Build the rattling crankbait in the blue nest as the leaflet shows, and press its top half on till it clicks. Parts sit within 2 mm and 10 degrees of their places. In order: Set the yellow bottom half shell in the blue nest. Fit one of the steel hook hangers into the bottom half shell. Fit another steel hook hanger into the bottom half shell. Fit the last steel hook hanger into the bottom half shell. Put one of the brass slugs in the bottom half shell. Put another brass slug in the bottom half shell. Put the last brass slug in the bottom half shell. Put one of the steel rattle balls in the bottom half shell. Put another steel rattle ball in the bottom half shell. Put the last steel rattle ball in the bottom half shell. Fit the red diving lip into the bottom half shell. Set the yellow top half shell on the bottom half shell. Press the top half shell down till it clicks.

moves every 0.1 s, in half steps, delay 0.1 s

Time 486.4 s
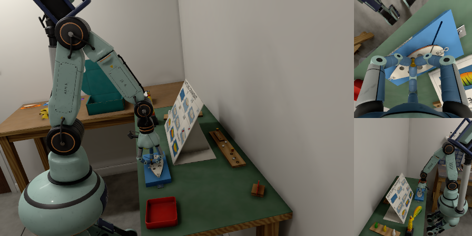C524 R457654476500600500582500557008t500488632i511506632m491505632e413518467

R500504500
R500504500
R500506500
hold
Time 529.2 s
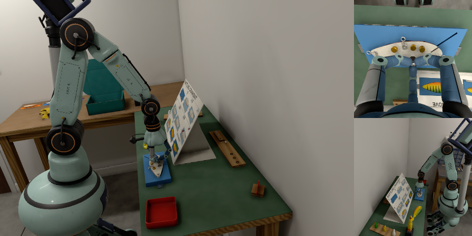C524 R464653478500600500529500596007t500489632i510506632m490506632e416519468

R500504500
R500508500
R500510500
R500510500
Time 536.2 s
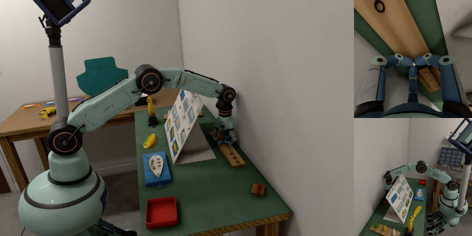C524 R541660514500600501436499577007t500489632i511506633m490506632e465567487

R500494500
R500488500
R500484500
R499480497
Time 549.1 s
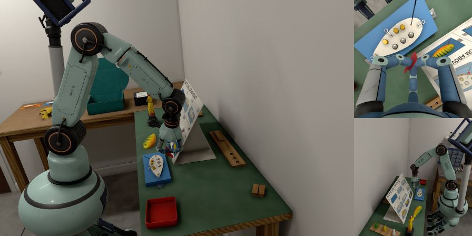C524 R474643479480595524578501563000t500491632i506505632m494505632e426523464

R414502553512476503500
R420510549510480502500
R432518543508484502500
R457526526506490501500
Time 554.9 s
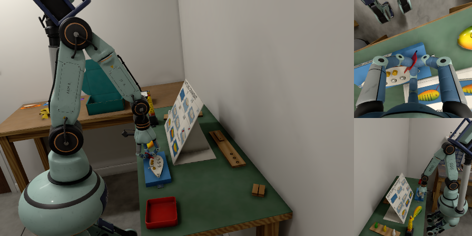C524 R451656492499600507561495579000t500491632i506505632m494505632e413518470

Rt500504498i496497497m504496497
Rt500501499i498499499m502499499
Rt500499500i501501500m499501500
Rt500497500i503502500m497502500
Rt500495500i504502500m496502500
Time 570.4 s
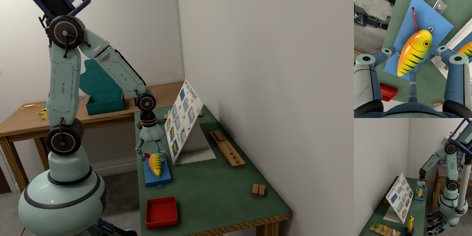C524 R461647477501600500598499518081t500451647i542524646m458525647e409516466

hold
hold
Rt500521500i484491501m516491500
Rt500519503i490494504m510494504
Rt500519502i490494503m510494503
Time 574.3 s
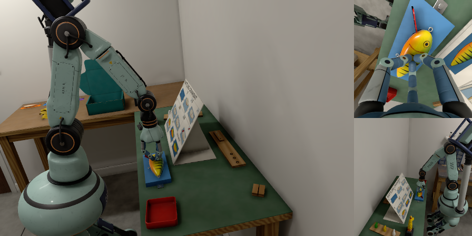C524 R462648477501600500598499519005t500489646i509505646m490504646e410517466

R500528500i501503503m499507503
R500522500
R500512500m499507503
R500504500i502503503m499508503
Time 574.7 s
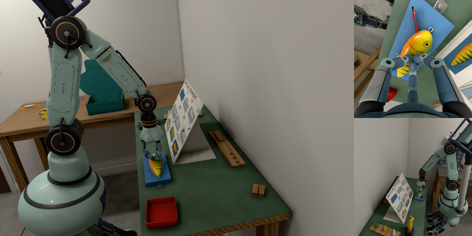C524 R462648477501600500598499519004t500490647i509505647m491505646e410517466

R500500500
R500494500
R500484500500498500500t500499499m499502501
R499476502500490500500i500499498m500496498
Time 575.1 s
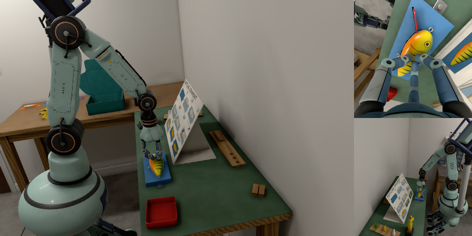C524 R462647477500600500598500518009t500490647i510508649m490512649e409517466

R497476501500472500500i499498498m500494498
R496480498500452500500i499498498m500495498
R496484498500436500500m500497499
R495486497500428500500
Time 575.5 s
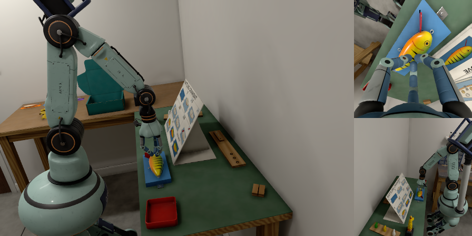C524 R461642477501600500592499539007t500489646i509506647m490507647e404515465

R491486496500426500500
R489486495500428500500
R488490497499442502500
R490492498499458502500
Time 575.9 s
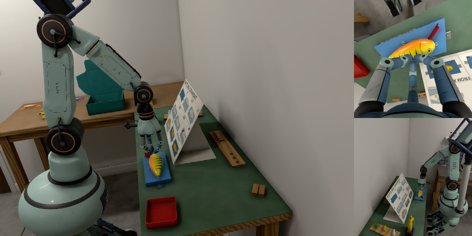C524 R459639476501600500558499581006t500489646i509506647m490506647e400514464

R496496498500478500500
hold
hold
R500500500500500500500t500499501i501500500m499501500
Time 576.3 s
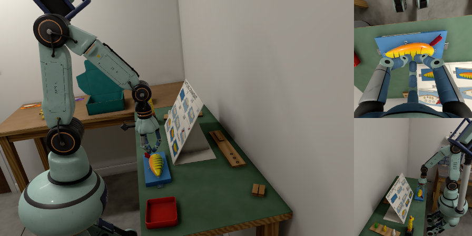C524 R458638476500600500541500591006t500489646i509506647m490506647e398514464

Rt500483506i516508505m485509505
Rt500451506i546526505m455526505
Rt500426493i572541491m430540492
Rt500423477i571541477m429541477
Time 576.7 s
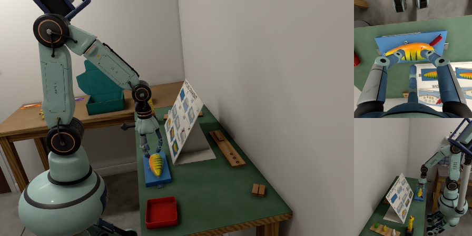C524 R458638476500600500541500591064t500458654i535520654m466520653e398514464

Rt500447475i548528475m451528475
Rt500473482
Rt500491493
Rt500491493
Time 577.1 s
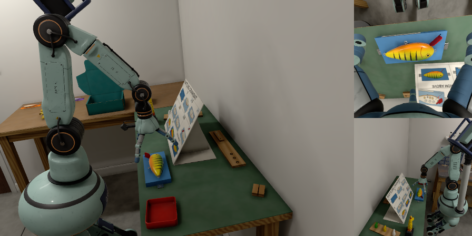C524 R458638476500600500541500591142t500400635i593554630m406554630e398514464

Rt500493494
Rt500498497
hold
Rt500501500i501500500m501500501
Rt500519515i489494510m512493511
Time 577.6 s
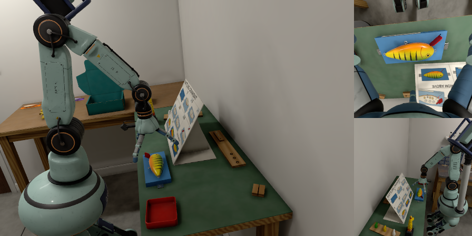C524 R458638476500600500541500591142t500392627i594555629m405555629e398514464

Rt500551528i461480525m538478525
Rt500583526i437468527m561464527
Rt500602504i431465517m567461517
Rt500595477i451475506m547472506
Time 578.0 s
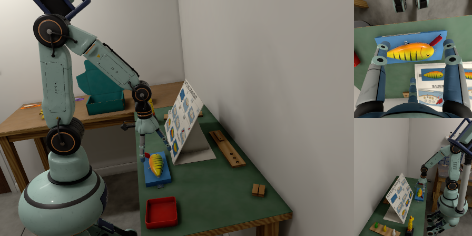C524 R458638476500600500541500591100t500453657i554534654m445532654e398514464

Rt500559476
Rt500526484
Rt500501499i494495496m507496496
Rt500488507i493493483m508496483
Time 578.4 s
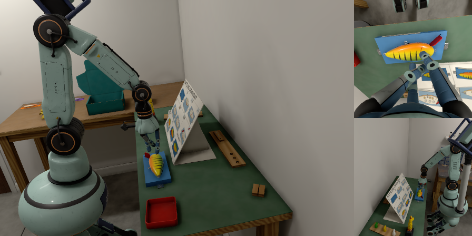C524 R458638476500600500541500591033t500529634i517515656m480511656e398514464

Rt500479510i497494464m505498464
Rt500477510i504498460m499502458
Rt500485506i507503468m495503471
Rt500488506i501503483m498504484
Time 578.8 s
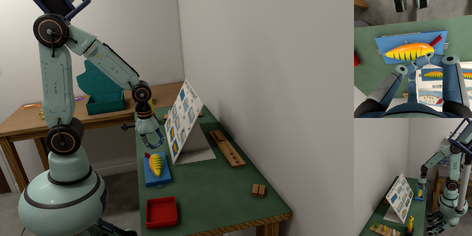C524 R458638476500600500541500591011t500511642i514507621m486507620e398514464

Rt500493503i503503497m497502494
Rt500495502i501501497
R499502497500502500500t500496501m499501497
R493508492500510500500
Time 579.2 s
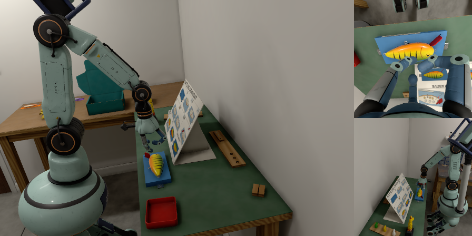C524 R458638476500600500542500591009t500501647i516510610m484509609e398514464

R487514485500522500500
R483518479500542500500
R480520476500560500500
R480524476500570500500
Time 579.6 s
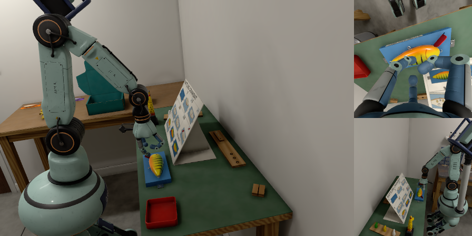C524 R455641472500600500562500578009t500500646i516509608m484510608e398514464

R483526479500572500500
R486528483500566500500
R489528486500554500500
R494528493499532502500
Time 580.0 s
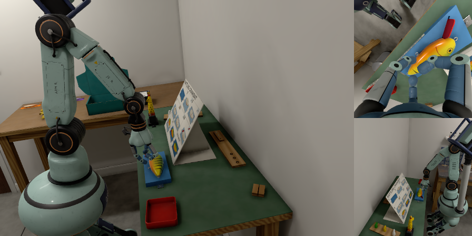C524 R452647468500600501593499538009t500500646i516509608m484510608e400514464

R497524497497514501500
R500512500
hold
R500500500
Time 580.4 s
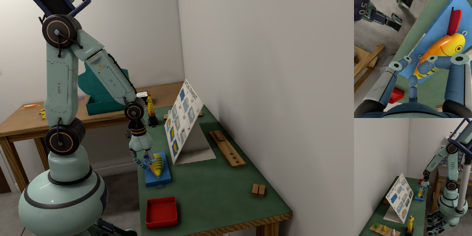C524 R451651467500600500596500527009t500500646i516509608m484510608e405515465

hold
hold
R502506501
R504510502
R504512502
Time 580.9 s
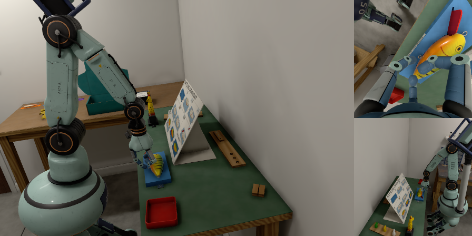C524 R451652467500600500596500528009t500500646i516509608m484510608e406516465

R502510501
R500508500
R501504503
hold
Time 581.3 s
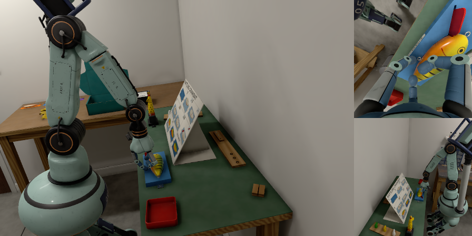C524 R452654467500600500596500528009t500500646i516509608m484510608e409516465

R503500503
R503500503
hold
R502500501
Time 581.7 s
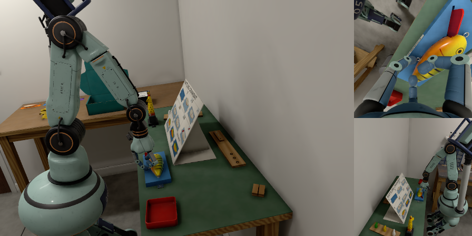C524 R452654468500600499596500528009t500500646i516509608m484510608e409516465

hold
hold
hold
hold
R498500499
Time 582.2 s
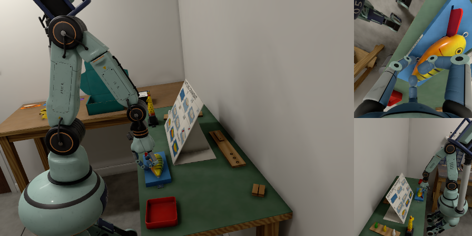C524 R453654468500600500596500528009t500500646i516509608m484510608e409517465

R497500497
R497496497
R497490497
R499484497
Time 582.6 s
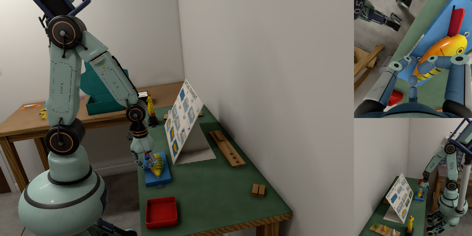C524 R452654468500600500596500528009t500500646i516509608m484510608e408516465

R498480499
R500474500500498500500
R500468500500492500500
R501466503502476501500
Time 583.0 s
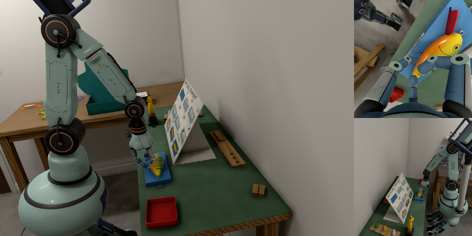C524 R452649467500600500596500528009t500500646i516509608m484510608e403515464

R505466504502458501500
R508470510500442500500
R514472517500432500500
R520480524500430500500
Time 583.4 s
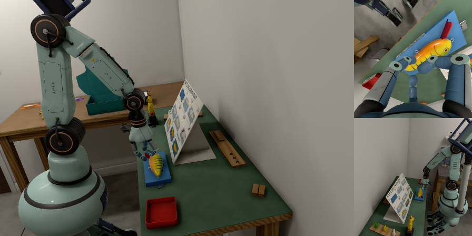C524 R453642469500600500583500555009t500500646i516509608m484510608e396514464

R522488530500434500500
R521492527500448500500
R515494520500464500500
R508496510500482500500
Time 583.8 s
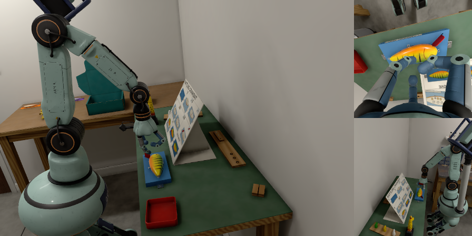C524 R457639474500600500548500588009t500500646i516509608m484510608e397514464

hold
hold
hold
Rt500494503i502501505m498501505
Rt500466508i515508523m485508523
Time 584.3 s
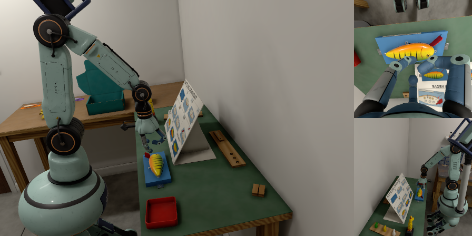C524 R458638476500600500541500591009t500500646i516509608m484510608e398514464

Rt500427501i547527533m454527533
Rt500406482i570541518m430540518
Rt500424473i565538498m435538498
Rt500457476
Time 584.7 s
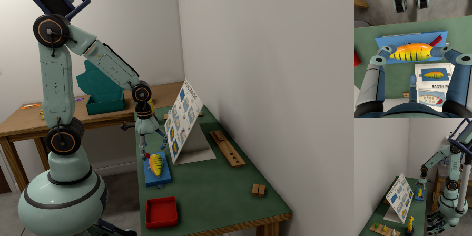C524 R458638476500600500541500591112t500434651i555532643m445532642e398514464

Ri517509489m483509489
Rm495503496
hold
Rt500505505i497499503m502499503
Rt500533522i482491515m518489515
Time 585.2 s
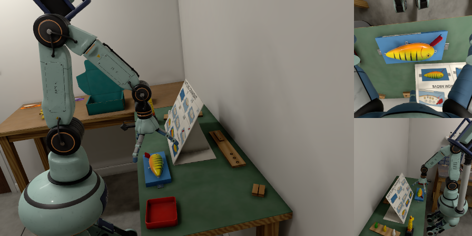C524 R458638476500600500541500591142t500392627i595555629m405555629e398514464

Rt500567529i449474527m550470528
Rt500594518i432465524m566461524
Rt500604489i437468514m561465514
Rt500580474
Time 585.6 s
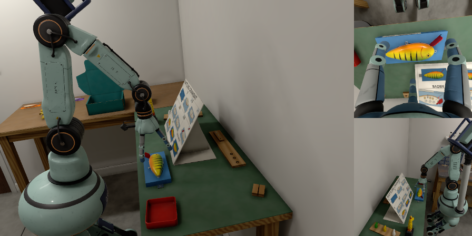C524 R458638476500600500541500591104t500452656i557535653m442533654e398514464

Rt500547476
Rt500512492i491495498m508495498
Rt500496502i490493492m508495492
Rt500482511i495493475m507496476
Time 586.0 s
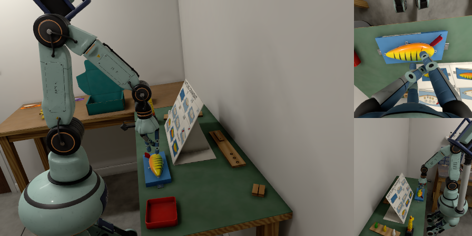C524 R458638476500600500541500591034t500531633i517515656m481511657e398514464

Rt500475512i498494459m503499460
Rt500478509i508501461m495503460
Rt500481508m495504476
Rt500488505i502504489m499503486
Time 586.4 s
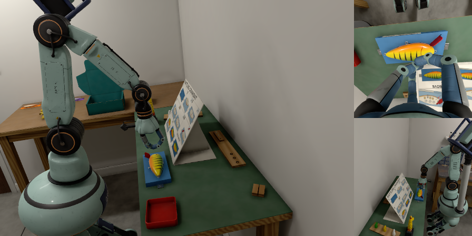C524 R458638476500600500541500591013t500514640i514505623m486506623e398514464

Rt500495502i503502497m498502495
Ri501501498
R501502494500506500500t500498501
R503506479500514500500
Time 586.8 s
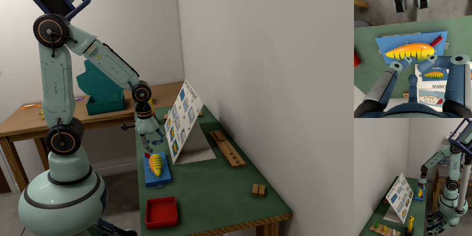C524 R458638476500600500541500591009t500501647i516510610m484509608e398514464

R507512466500530500500i500500499
R508514453500554500500
R508514449500568500500
R507514451500576500500
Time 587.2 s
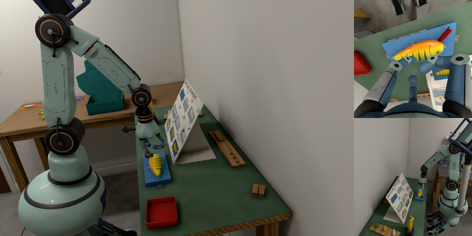C524 R459640469500600500562500578009t500500647i516510608m484509608e400514464

R508516453498578499500
R508516453498578499500
R506520454500574500500
R507526457498566499500
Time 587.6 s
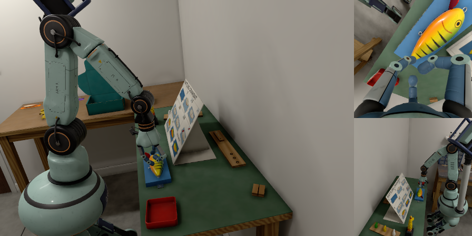C524 R461644458500600500595500531009t500500647i516510608m484509608e405515464

R506530468498548499500
R503530484500526500500
R500522496500510500500
hold
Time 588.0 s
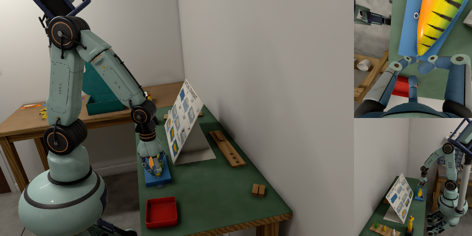C524 R462650451500600501600500494009t500500647i516510608m484509608e412517462

R500502500
hold
hold
hold
R501506498
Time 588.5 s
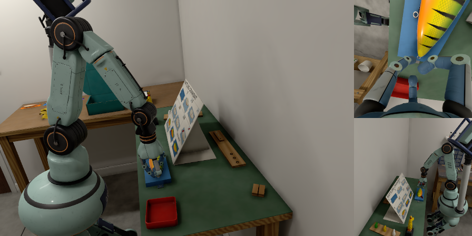C524 R462651451500600500600500493009t500500647i516510608m484509608e413518462

R501512498
R501514498
R500512500
R502506501
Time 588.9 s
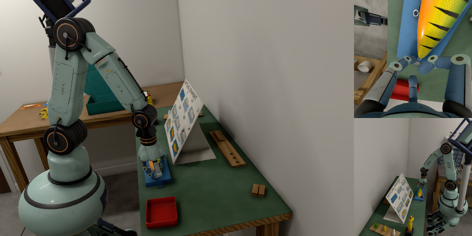C524 R463654451500600500600500493009t500500647i516510608m484509608e416518461

R502502501
R504502500
hold
R504500502
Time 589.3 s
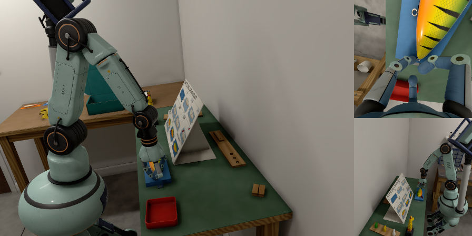C524 R463654451500600500600500493009t500500647i516510608m484509608e417519461

R504500502
hold
hold
hold
